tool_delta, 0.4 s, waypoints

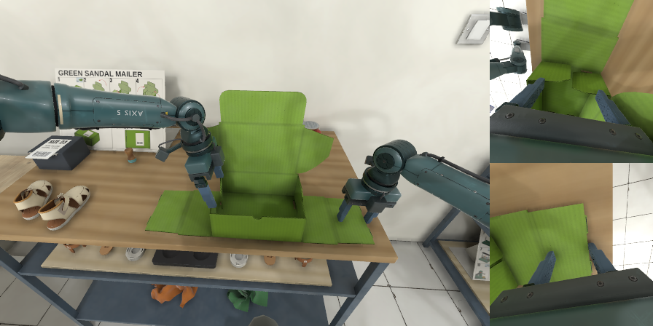R 293 480 385, -8 100 5, 100 8 -2, 63. L -76 401 417, 21 98 -1, 8 0 100, 98. Base. Head 4 38. Camera 497, 0 61 79, 100 0 0

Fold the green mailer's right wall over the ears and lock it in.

R502495481520523511499 L502498509500501501501 B500500500 E499500
